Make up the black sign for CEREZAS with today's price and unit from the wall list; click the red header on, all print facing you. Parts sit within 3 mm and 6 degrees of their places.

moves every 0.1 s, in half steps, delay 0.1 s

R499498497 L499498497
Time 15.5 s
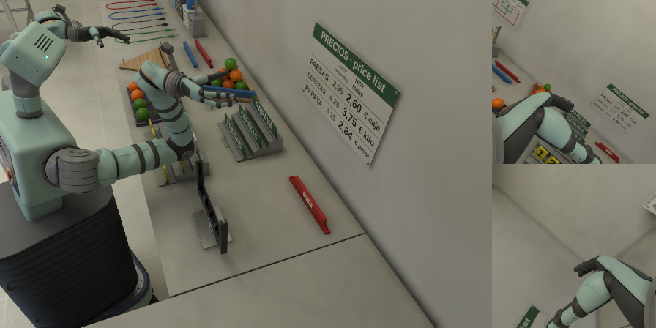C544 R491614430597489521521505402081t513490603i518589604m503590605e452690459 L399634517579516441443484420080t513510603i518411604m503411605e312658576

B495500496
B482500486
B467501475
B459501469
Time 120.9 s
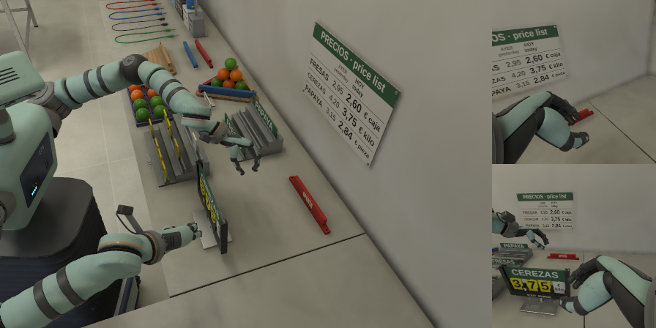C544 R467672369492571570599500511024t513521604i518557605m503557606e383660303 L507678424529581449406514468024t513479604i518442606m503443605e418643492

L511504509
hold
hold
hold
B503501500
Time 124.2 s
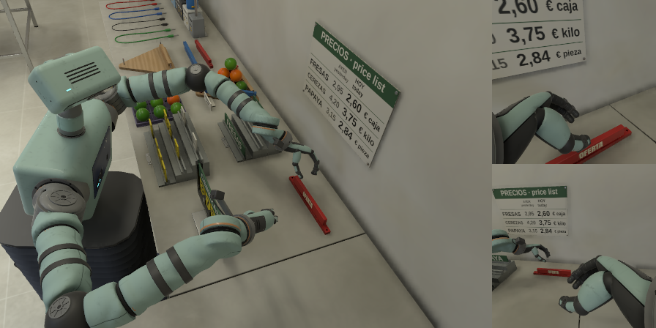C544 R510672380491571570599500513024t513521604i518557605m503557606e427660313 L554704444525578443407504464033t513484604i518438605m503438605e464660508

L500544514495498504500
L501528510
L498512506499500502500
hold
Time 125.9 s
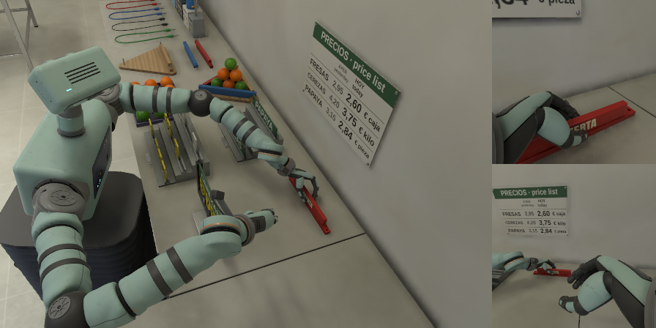C544 R510672380491571570599500513024t513521604i518557605m503557606e427660313 L558724438523577441407500463014t513474604i518448605m504448605e466674497

Lt500496500i500504500m500504500
Lt500496500i500504500m500504500
Lt500497499i500502499m500501500
L493492503t501489496i500506497m500502498
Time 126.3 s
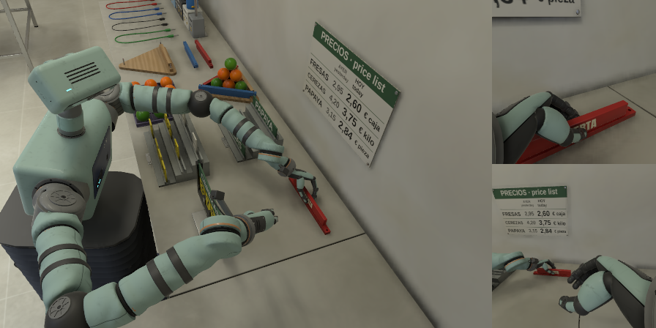C544 R510672380491571570599500513024t513521604i518557605m503557606e427660313 L558724438523577441407500463009t513473605i518451605m504450605e466674497

L493472503t502481492i499510495m500504497
L492446502t502480492i499511495m500506497
L473424494i499512496m500507497
L451414487t501483493
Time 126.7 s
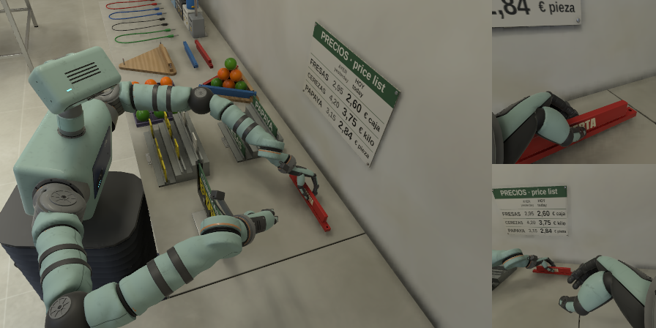C544 R510672380491571570599500513024t513521604i518557605m503557606e427660313 L557717438524577441407500463007t513470604i517450605m503450605e465667500

L431420482i500513495
L415430476
L409438475500502500500
L406444473
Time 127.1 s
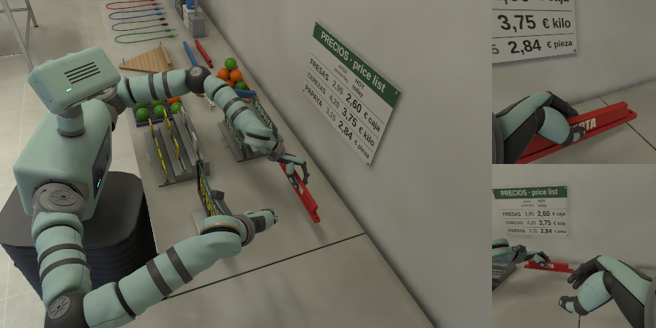C544 R510672380491571570599500513024t513521604i518557605m503557606e427660313 L545702434524577441407500463007t513470604i518451605m503450605e463655506

L404450471
L402452470
L402454470
L401456469
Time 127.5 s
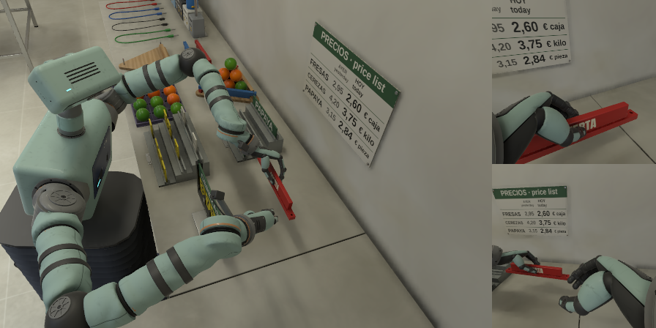C544 R510672380491571570599500513024t513521604i518557605m503557606e427660313 L524691427524577441407501463007t513470604i518451605m503450605e458643510

L401456469
L402456470
L402456470
L402456470
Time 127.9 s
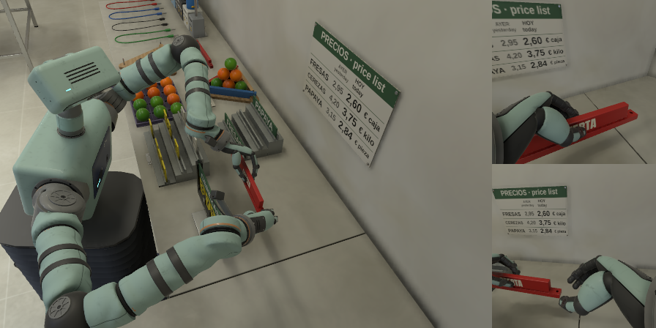C544 R510672380491571570599500513024t513521604i518557605m503557606e427660313 L503682420524577441407501463007t513470604i518451605m503450605e454632508

L410460473
L421464475499502502500
L440472483
L460482488
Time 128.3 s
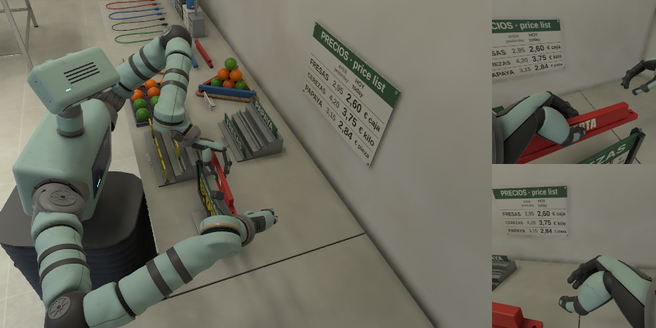C544 R510672380491571570599500513024t513521604i518557605m503557606e427660313 L485674414524577440407500464007t513470604i518451605m503450605e448623504

L479490496
hold
hold
L499496502
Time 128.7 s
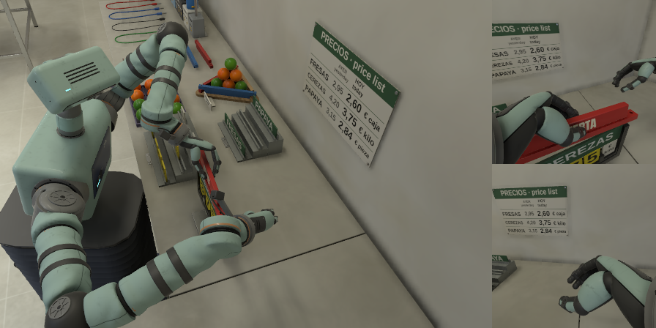C544 R510672380491571570599500513024t513521604i518557605m503557606e427660313 L479672412523577440407500464007t513470604i518451605m503450605e447621502

Lt503483494m501508497
Li499510496
hold
Lt502483493
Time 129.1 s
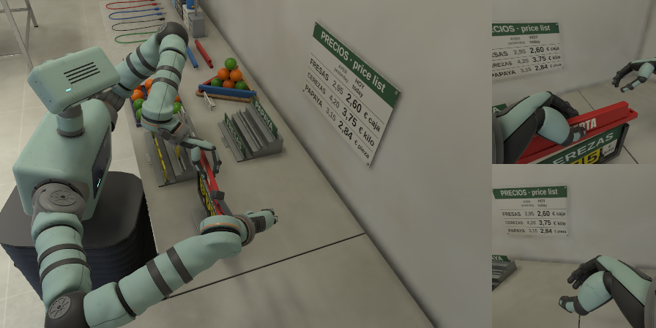C544 R510672380491571570599500513024t513521604i518557605m503557606e427660313 L479672412523577440407500464007t514470604i518451605m504451605e447621502

Lt501483493m500507496
Lt500483493
hold
hold
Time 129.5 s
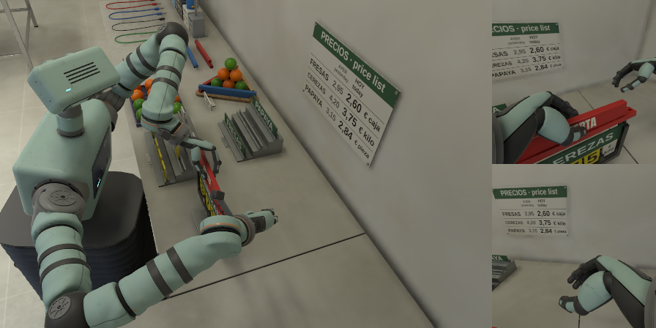C544 R510672380491571570599500513024t513521604i518557605m503557606e427660313 L479672412523577440407500464007t514470604i518451605m504451605e447621502

hold
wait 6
L498498503501500498500
L496504502503500492500
L496508502502498489500
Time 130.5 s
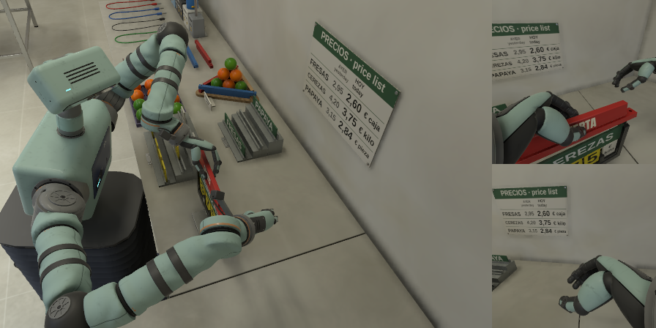C544 R510672380491571570599500513024t513521604i518557605m503557606e427660313 L480672412524577441407501464007t514470604i518451605m504450605e446621501

L497508501502498489500
L497506501502498489500
L497506501503500492500
L496508502502500497500
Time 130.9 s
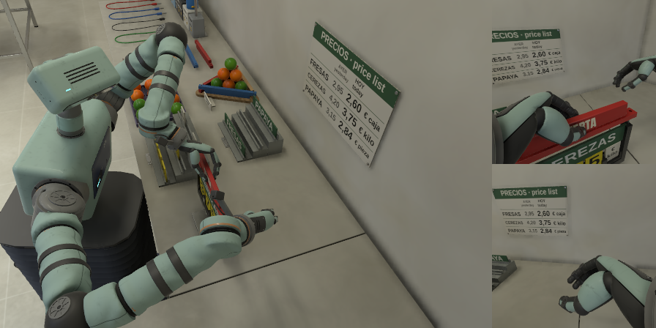C544 R510672380491571570599500513024t513521604i518557605m503557606e427660313 L480674412531576442407509463007t514470604i518451605m504450605e446620498

L498508503
L498506503
L499506502
L499504502
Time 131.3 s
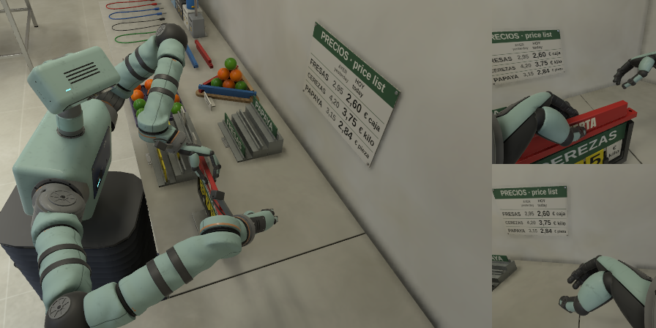C544 R510672380491571570599500513024t513521604i518557605m503557606e427660313 L480677412531576443408510463007t514470604i518451605m504450605e447621497

L496504502
L496506502
L498504503
L498504503
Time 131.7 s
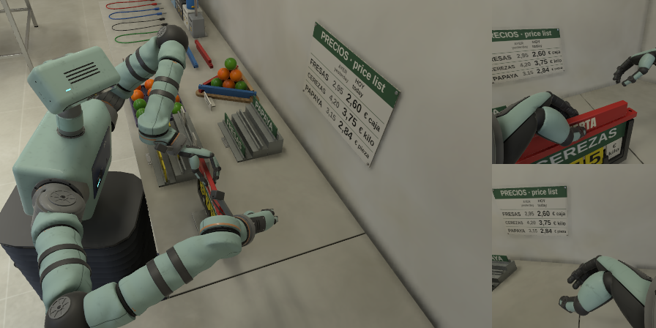C544 R510672380491571570599500513024t513521604i518557605m503557606e427660313 L480679412531576443408510463007t514470604i518451605m504450605e447621497

L498504503
L498502503
L496502502
hold
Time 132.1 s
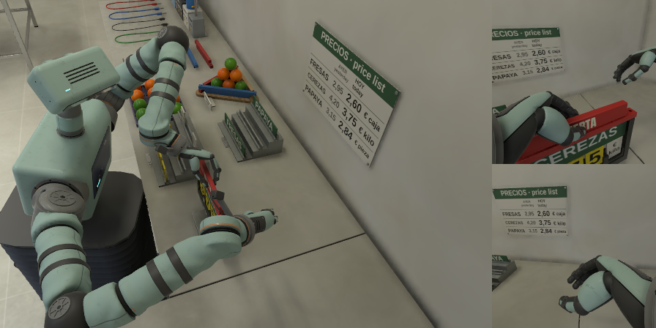C544 R510672380491571570599500513024t513521604i518557605m503557606e427660313 L480680412531576443408510463007t514470604i518450605m504450605e448622497

L498496503
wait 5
L498498503t499499500i499500500m500499500
Lt501485495i499510496m500505498
L498502503t503470485i498520490m500510495
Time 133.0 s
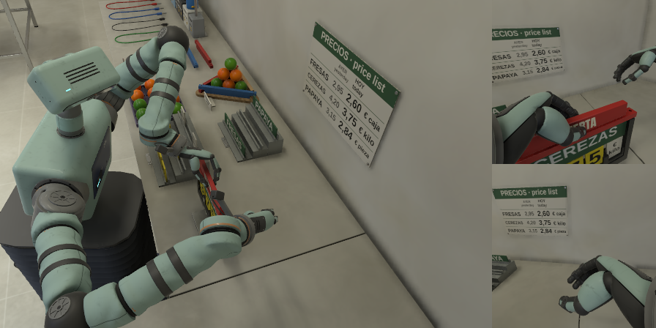C544 R510672380491571570599500513024t513521604i518557605m503557606e427660313 L480679412531576443408510463008t514470604i518450605m504450605e448622497

L498506503t505461474i498528484m501515492
L498510503t505462475i498527485
L499512502
L499514502
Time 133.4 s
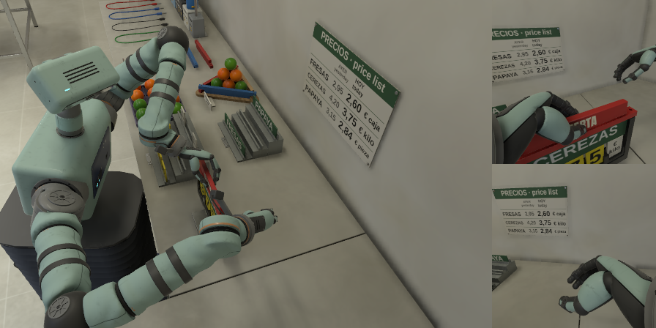C544 R510672380491571570599500513024t513521604i518557605m503557606e427660313 L479680412532576443408511463005t516468604i519450605m508450605e448622497

L499516502
L500518500
hold
hold
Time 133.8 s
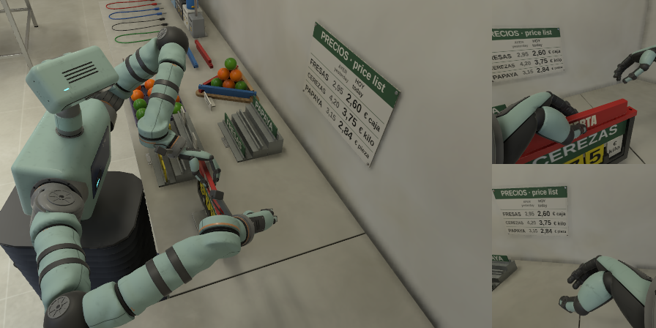C544 R510672380491571570599500513024t513521604i518557605m503557606e428660313 L479681412532575442408511463005t517468603i518450605m508449605e448622496

L501506503
L499498502
L499492502
L499490502
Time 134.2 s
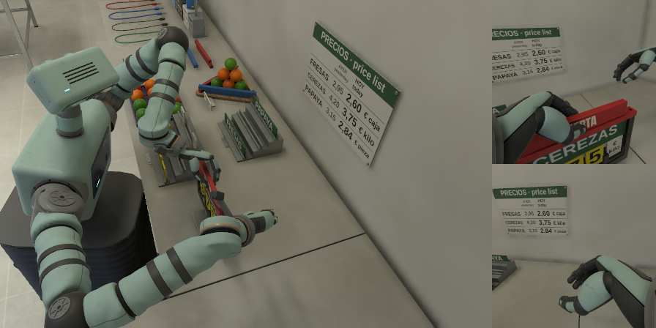C544 R510672380491571570599500513024t513521604i518557605m503557606e428661313 L479680412531576443408511463005t515468603i518450605m508450604e448622497

L498490503m496514493
L498490503
hold
hold
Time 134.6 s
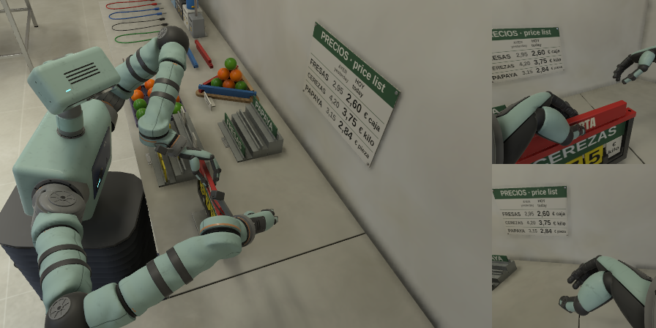C544 R510672380491571570599500513024t513521604i518557605m503557606e427660313 L480679412531576443408510463005t513468603i517450605m503450605e448622497

Lt508463475
hold
Lt506470484i500521490m501511495
L498496506t502489496i500508498m501504499
L498498506t500501500i500499500m500499500
Lt500501500m500498500
Lt500501500i500498500m499497500
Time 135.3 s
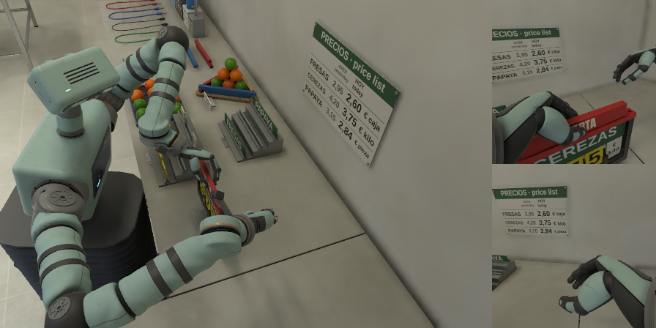C544 R510672380491571570599500513024t513521604i518557605m503557606e427660313 L480679412531576443408510463009t513471604i517449605m503449605e448622497

Lt499501499i500498500m500497500
Lt499506499i500494500m500494500
L496496502t499512500i501490500m500491501
Li501493500m500493500
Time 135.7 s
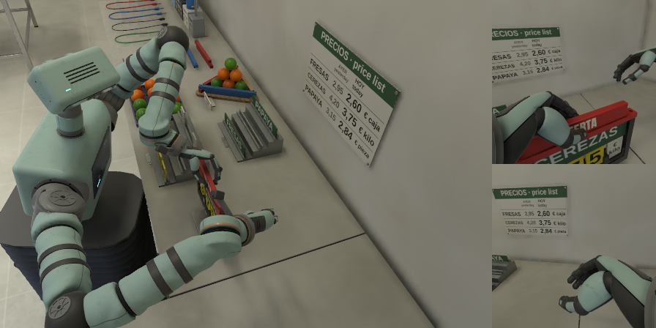C544 R510672380491571570599500513024t513521604i518557605m503557606e427660313 L480679412531576443408510463016t512474604i517445605m503445605e448622497

L499494502t500506501
L499494502m501499500
L496492502
L496486502
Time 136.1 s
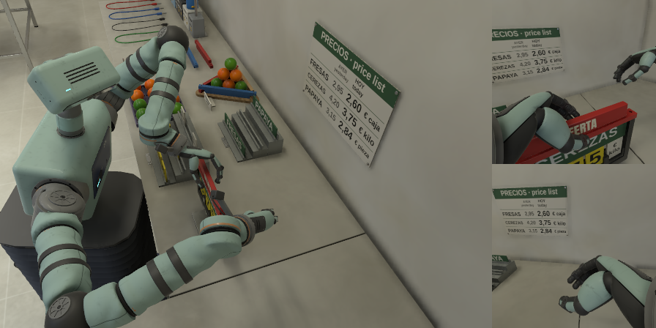C544 R510672380491571570599500513024t513521604i518557605m503557606e427660313 L480679412531576443408510463030t512483605i518440605m503440605e447622497

L498470503
L498454503
L496440507
L495436516
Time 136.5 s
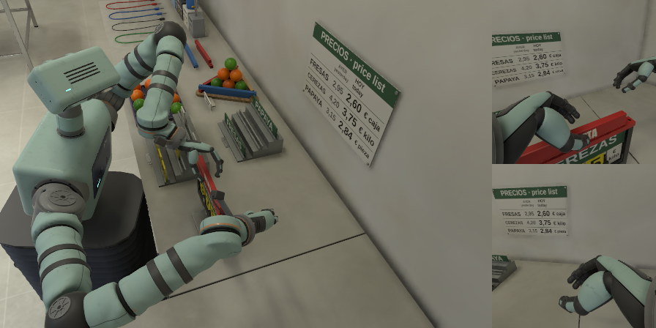C544 R510672380491571570599500513024t513521604i518557605m503557606e427660313 L480672412531576443408510463030t512482605i518440605m504440605e445619499

L488442540t501500500
L482454565
L478466579
L477476583
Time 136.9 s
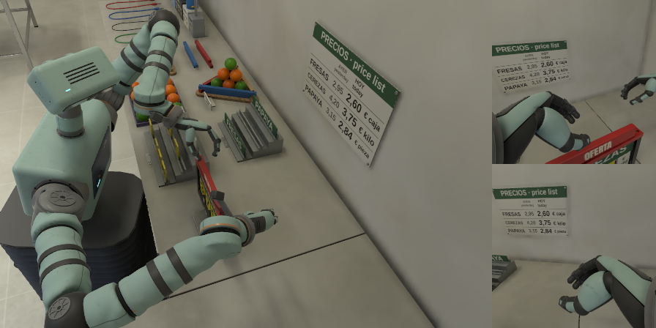C544 R510672380491571570599500513024t513521604i518557605m503557606e427660313 L477661422531576443408510463030t513482605i518440605m504440605e440615509

L479482577
L482486565
L487486546
L489488531
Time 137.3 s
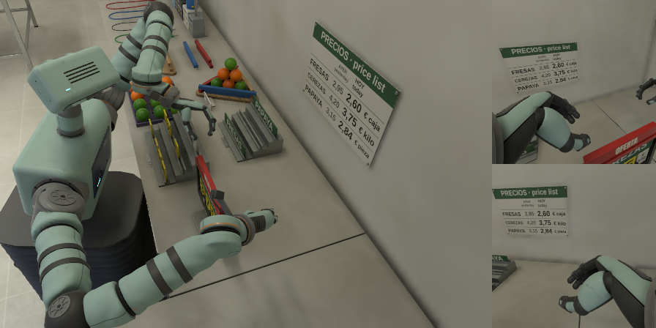C544 R510672380491571570599500513024t513521604i518557605m503557606e427660313 L473657438531576443408510463030t513482605i518440605m504440605e433616526

L494492517
hold
hold
hold
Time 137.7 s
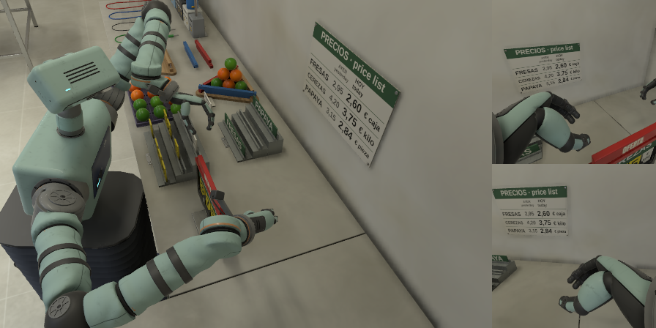C544 R510672380491571570599500513024t513521604i518557605m503557606e427660313 L472656441531576443408510463030t513482605i518440605m504440605e430617530

hold
hold
hold
hold
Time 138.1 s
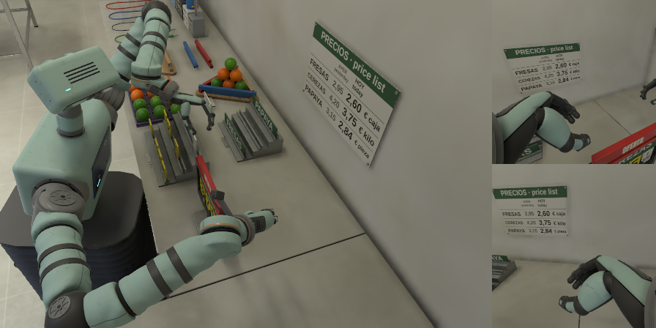C544 R510672380491571570599500513024t513521604i518557605m503557606e427660313 L473656441531576443408510463030t513482605i518440605m504440605e430617530

hold
hold
hold
hold
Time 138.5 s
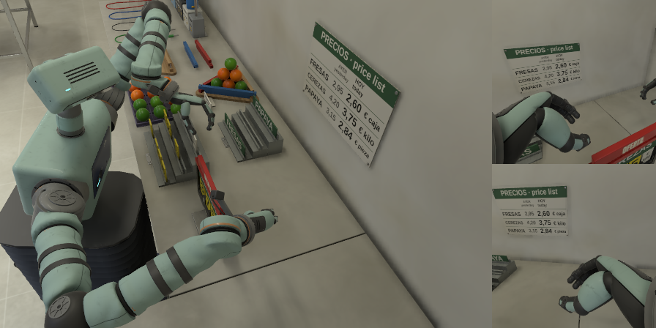C544 R510672380491571570599500513024t513521604i518557605m503557606e427660313 L473656440531576443408510463030t513482605i518440605m504440605e430617530

done
